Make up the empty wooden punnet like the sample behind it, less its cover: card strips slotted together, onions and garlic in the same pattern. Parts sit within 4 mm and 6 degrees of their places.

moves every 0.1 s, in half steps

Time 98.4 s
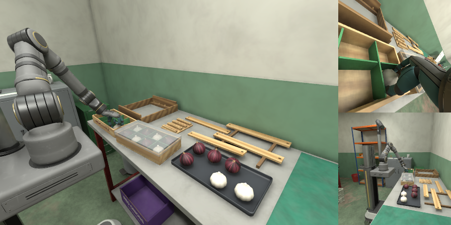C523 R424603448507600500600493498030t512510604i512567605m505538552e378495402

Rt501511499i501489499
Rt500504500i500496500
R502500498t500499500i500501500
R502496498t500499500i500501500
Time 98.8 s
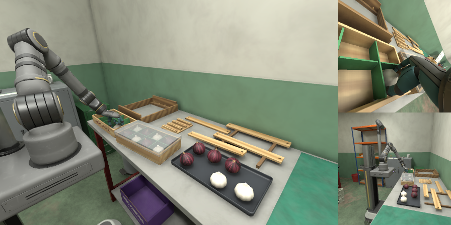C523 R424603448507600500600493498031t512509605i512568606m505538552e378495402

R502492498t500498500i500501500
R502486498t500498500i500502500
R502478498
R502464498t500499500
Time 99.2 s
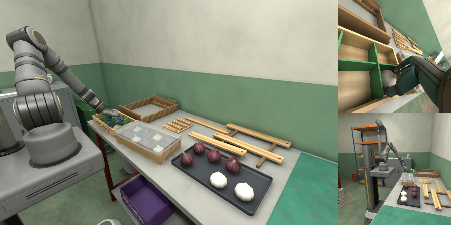C523 R424600448507600500600493498035t512507605i512570606m505538552e379493400

R506452499t500498500i500504500m500499503
R522440502500508500500t500496500i500506500m500500505
R544438503500516500500m500500505
R576452504500528502500m500500505
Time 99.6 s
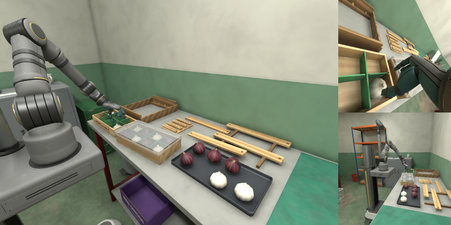C523 R429590448507600500599493492040t512503605i512575606m505537557e383488396

R599470502502536502500m500500504
R616486495502542502500t501500500i501500500m500499504
R622494487502544500500
R623498480502544500500
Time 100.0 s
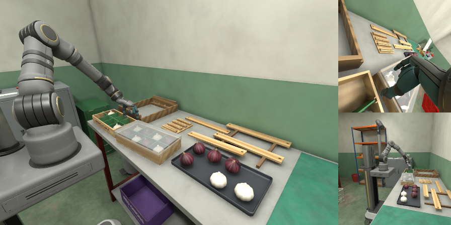C523 R449588447506600499594494467040t513503605i513575606m505536562e391490401

R624500474502542500500
R623498465502542500500
R620498459502542500500
R617498452502540500500
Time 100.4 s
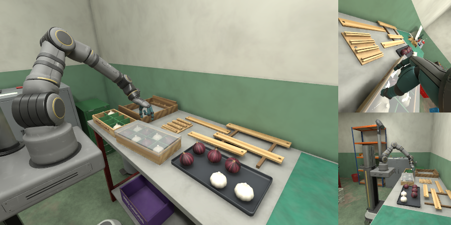C523 R471587441505600499582495443040t513503605i513575606m505536562e400495408

R614500446502540502500
R612500437502540502500
R609500431502540500500
R605498426502538500500
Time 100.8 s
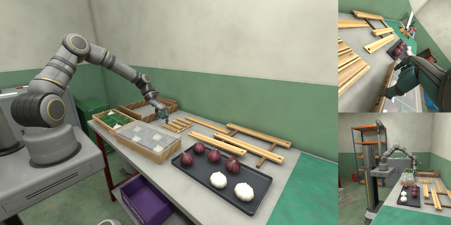C523 R490588429503600498565496424040t513503605i513575606m505536562e413499411

R600498421502536500500
R595498416502536500500
R591498412502536500500
R586500407500536500500
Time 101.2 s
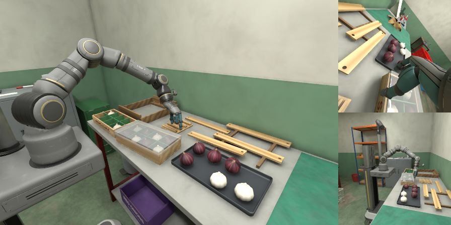C523 R507587414502600499547498412040t513503605i513575606m505536562e425504410

R583500402500536500500
R575500399502536500500
R572498396502534500500
R566498391502534500500
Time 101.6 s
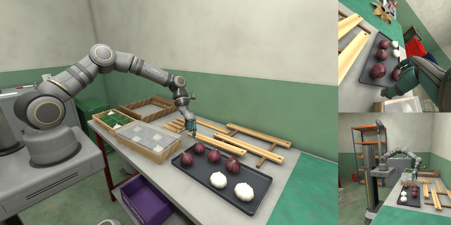C523 R521587396502600499526499403040t513503605i513575606m505536562e438510406

R561500388502534500500
R555500385502534500500
R549500384500532500500
R544500381500532502500
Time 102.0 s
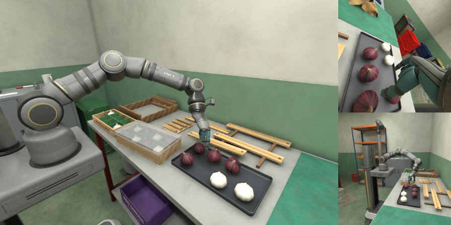C523 R531587376501600500505499400040t513503605i513575606m505536562e450516398

R538502381500530502500
R533506388502530500500
R525512399502526500500
R517518418500522500500
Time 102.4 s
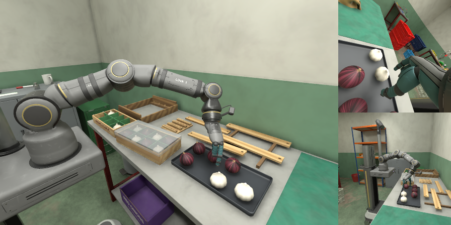C523 R536589356500600500487500401040t513503605i513575606m505536562e460523386

R513522435500516500500
R506524461
R503522480
R501514496
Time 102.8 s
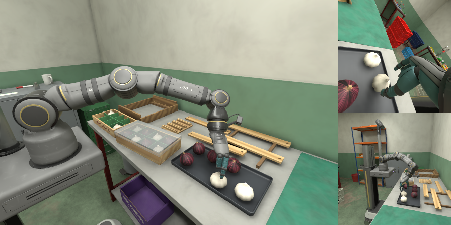C523 R537593349500600500482500402040t513503605i513575606m505536562e463528380

hold
hold
hold
R500500500500502500500
hold
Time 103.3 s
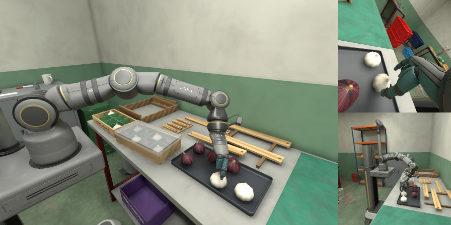C523 R537594349500600500481500402040t513503605i513575606m505536562e463528380

R498508500
R496522499
R496536499
R498544500
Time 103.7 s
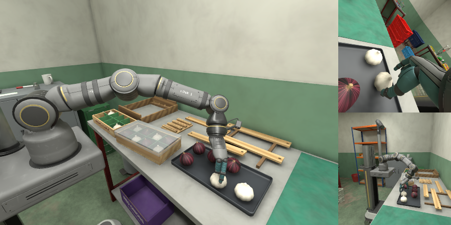C523 R537598349500600500481500402040t513503605i513575606m505536562e463530380

R500540500
R500532500
R500520500
hold
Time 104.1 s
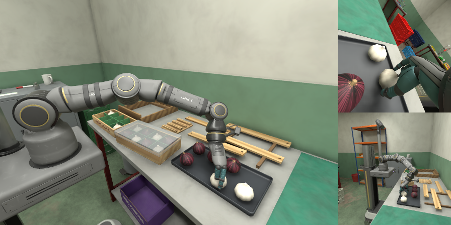C523 R537604349500600500481500402040t513503605i513575606m505536562e464533380

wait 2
Rt500504500i500496500
hold
Rt500504500i500496500
Rt500504500i500496500
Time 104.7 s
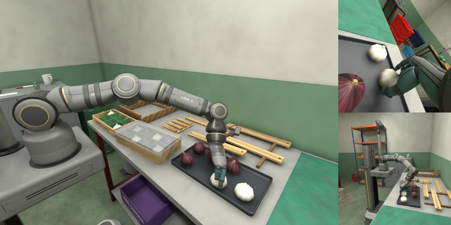C523 R537604349500600500481500402036t513506605i513572606m505536562e464534380

Ri500496500
Rt500503500i500496500
Rt500499500i499500500
Rt500505500i500495500
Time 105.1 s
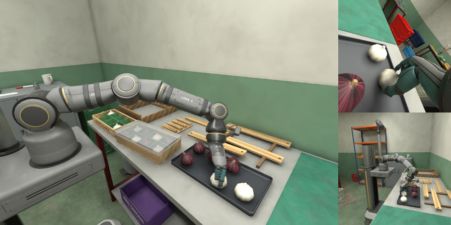C523 R537604349500600500481500402032t513508605i513569606m505536562e464533380

Rt500510499i501490499m500500498
Rt500514498i501486498m500500497
R500492500
R500478500t501515498i501485498m500500497
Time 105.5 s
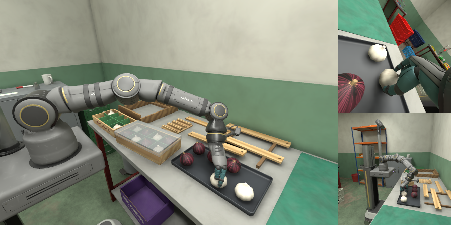C523 R537603349500600500481500402029t513510604i513567605m505536559e464533380

R500458500
R497436504m500500497
R492424523500496500500
R483420554500486500500
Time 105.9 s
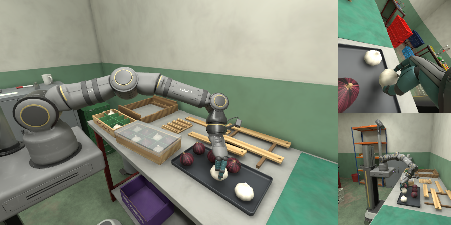C523 R537596349500600500481500402029t513510604i512567605m505536557e463527382

R472434585500478500500m500500498
R463454605498472500500
R455474616500470500500
R450486620500468500500m500501498
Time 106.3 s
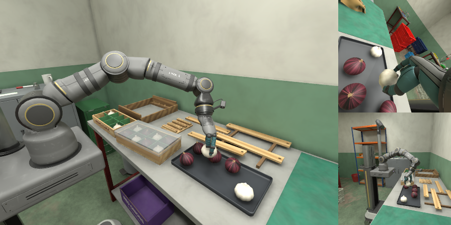C523 R531584367501600500497500400029t513510604i512567605m505536554e453515393

R446492619500468502500
R442496616500468502500
R437498613500468500500
R433496611500468500500
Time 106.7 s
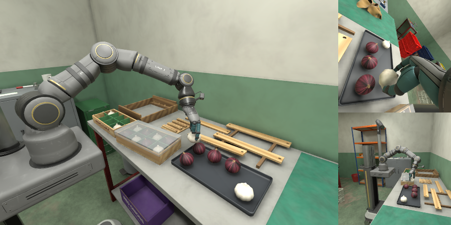C523 R522583386500600500515500401030t513510604i512567605m505537553e441508402

R430496608500468500500
R428496606500470502500
R424496603500470502500
R421496601500468500500
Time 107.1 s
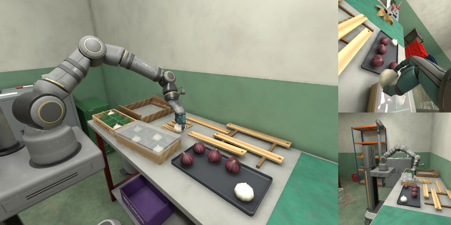C523 R507583408500600500536500407030t513510604i512567605m505537553e428503407

R417496598500468500500
R413498595500468500500
R410498593500468502500
R406496590500468502500
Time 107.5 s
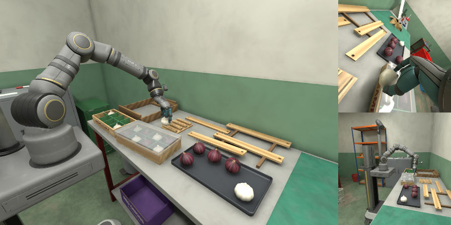C523 R492582426501600500554499416030t513510604i512567605m505537553e417499409

R405496586500468502500
R403496583502468500500
R400496579502468500500
R398496577500468500500
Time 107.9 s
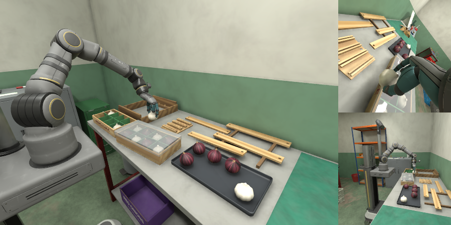C523 R474582441501600500570500429030t513510604i512567605m505537553e406496409

R395496572500468502500
R393496570500468502500
R390496565500466502500
R386496562500466500500t500515498
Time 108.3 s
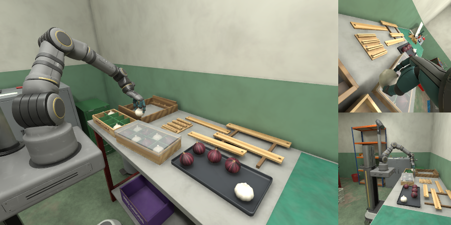C523 R455581454500600500583500445030t513510604i512567605m505537553e398495407

R385496558500466500500
R384496554500466500500
R384496550500466500500
R381496545500466502500
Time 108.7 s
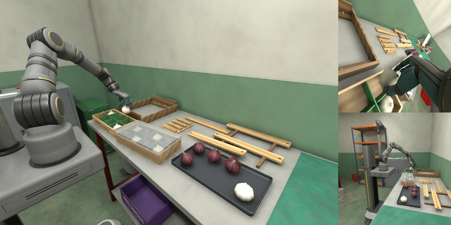C523 R434581464501600500593499464029t512510604i512567605m505537553e390494406

R380496541502464502500
R378498537500464502500
R383504532500464500500
R390512527500468500500
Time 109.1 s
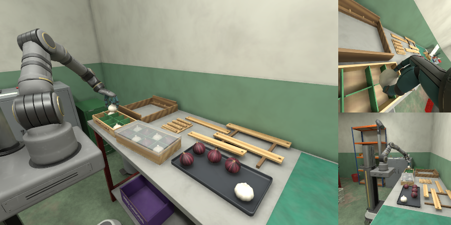C523 R415580471500600500598500483029t512510604i512567605m505537553e383495404

R414526518502474500500
R448542510
R477546504500492502500
R494540501
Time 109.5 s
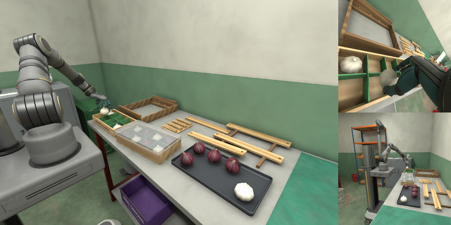C523 R400587474501600500600499497029t512510604i512567605m505537553e378499406

R500526500
hold
hold
hold
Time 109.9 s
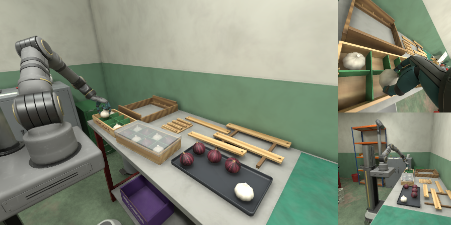C523 R400591474500600500600500498029t512510604i512567605m505537553e378500407

R503510496
R501520494
R501532494
R500536498502500500500
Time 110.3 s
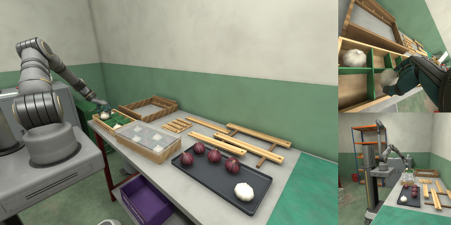C523 R399595474500600500600500498029t512510604i512567605m505537553e377501407

R502536498
R502536498
R502530498
R502526500
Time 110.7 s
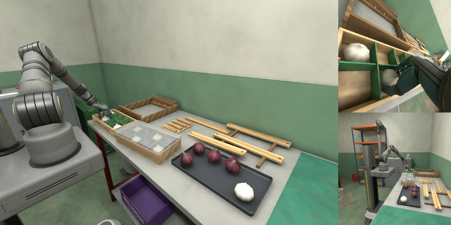C523 R400600474500600500600500498029t512510604i512567605m505537553e376505409

R502518500
R502514500
hold
Rt500511499i501489499
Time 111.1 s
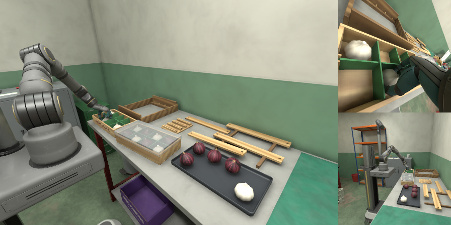C523 R400603474500600500600500498030t512510604i512567605m505537553e376506411

Rt500504500i500496500
R500498498t500499500i500501500
Rt500499500i500501500
Rt500498500i500501500
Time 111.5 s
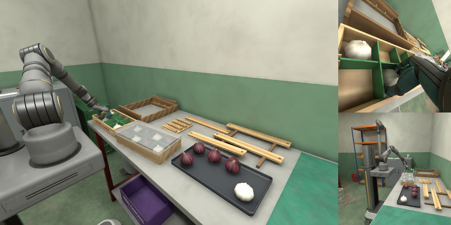C523 R399603474500600500600500498032t512508604i512569605m505537553e376506410

Rt500498500i500501500
R502498500i500501500
R502496500
R502492500m500499504
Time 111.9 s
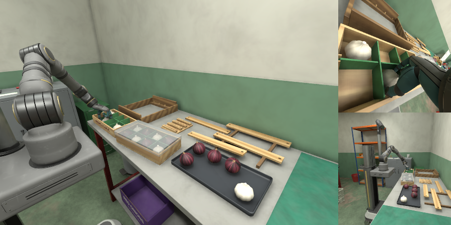C523 R399603474500600500600500498034t512507604i512570605m505537553e376506410

R502484498t501500500m500500505
R502478498t501501500m500500505
R502470498m500500505
R502464500m500500504
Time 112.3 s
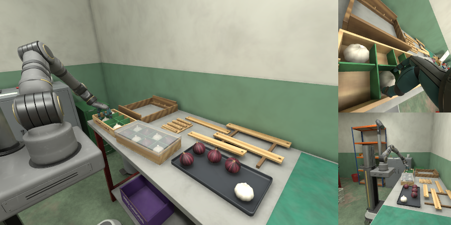C523 R399600474500600500600500498034t513507604i512570605m505537559e376504409

R502464500m500500503
R502472498m500500502
R502482498
hold
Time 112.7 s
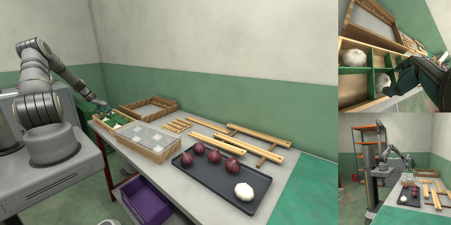C523 R400594474500600500600500498033t513508604i512570605m505537562e377501407

hold
hold
R504482501500502500500t500498500i501503500
R514466502t500495500i501505500
R547460508500508500500
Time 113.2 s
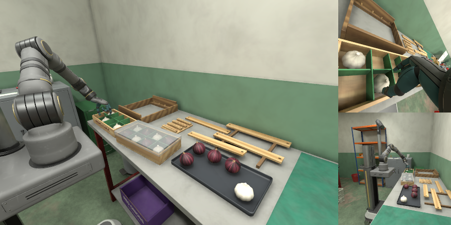C523 R400592474500600500600500497036t513506604i513573605m505537562e378500407

R585466512500512500500t500497500
R613478514500516500500
R626486512500518500500
R631494505500518500500
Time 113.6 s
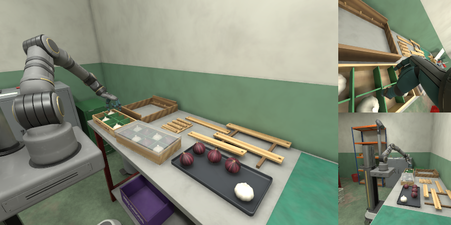C523 R417587476500600500599500489040t513503604i513575605m505537562e385499409

R632498499500518500500
R631498491500518500500
R630500485500518500500
R629498479500518500500
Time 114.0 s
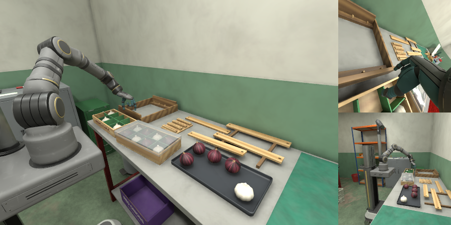C523 R441587475500600500597500477040t513503604i513575605m505537562e394501413

R628500472500518498500
R627498468500518498500
R624500461500516500500
R623500455502516500500
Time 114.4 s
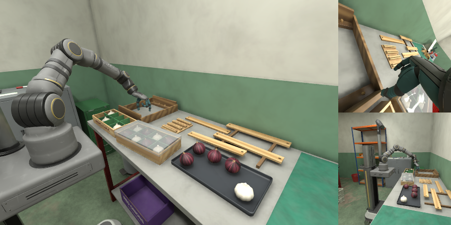C523 R463587470500600500594500467040t513503604i513575605m505537562e403504415

R622498449502516500500
R619498444500518498500
R616498438500518500500
R612500433500516500500
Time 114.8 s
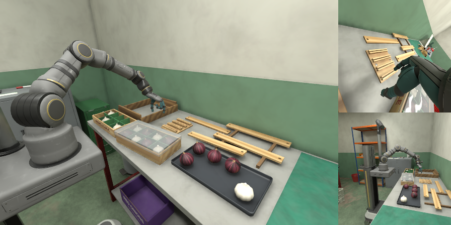C523 R485587460500600500590500457040t513503604i513575605m505537562e414506415

R609498427500516500500
R604500422500516498500
R603500417500516498500
R597500415500516498500
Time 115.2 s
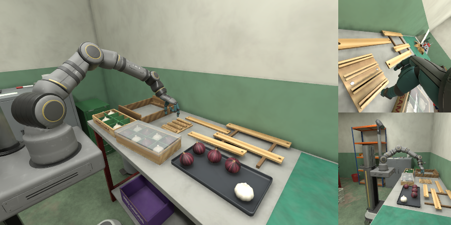C523 R501587449500600500586500449040t513503604i513575605m505537562e424508413

R596498410500516500500
R590500405500516500500
R587498401500516500500
R580500397500516500500
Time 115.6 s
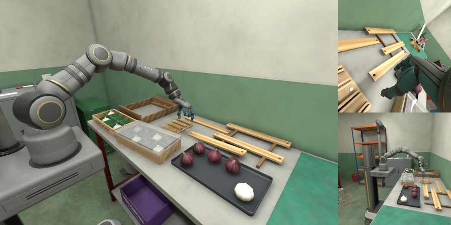C523 R518587432500600500580500440040t513503604i513575605m505537562e434510409

R576498395500516500500
R572500392500516498500
R569498390500516498500
R563500387500516500500
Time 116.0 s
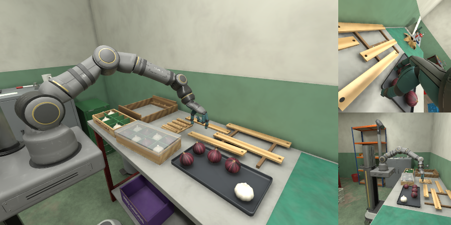C523 R532587413500600500574500433040t513503604i513575605m505537562e443512403

R558500384500516500500
R552500381500514500500
R548498380500514498500
R542500377500516500500
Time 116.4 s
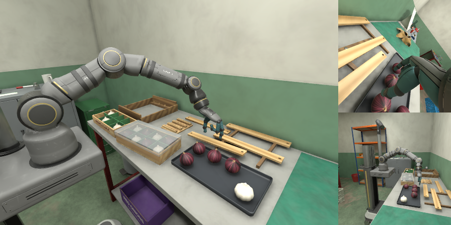C523 R543587390500600500566500425040t513503604i513575605m505537562e451514395

R538500377500516500500
R532500376498514500500
R529498375498514498500
R523500372500514500500
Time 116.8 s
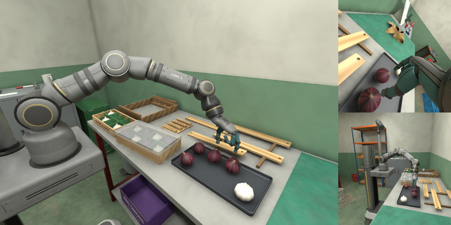C523 R549587370500600500560500420040t513503604i513575605m505537562e457516386

R519502373500516500500
R511506380500514500500
R506512391500512500500
R502516411500510498500
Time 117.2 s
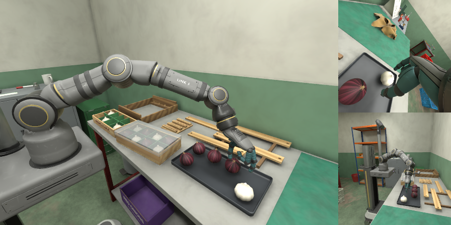C523 R552588345500600500551500414040t513503604i513575605m505537562e461519376

R501522429498508498500
R501524458
R499522480500502500500
R501516496
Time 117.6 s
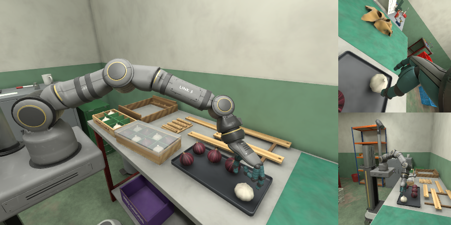C523 R552592336500600500548500412040t513503604i513575605m505537562e463521372

R500508500
hold
hold
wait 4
R498498502
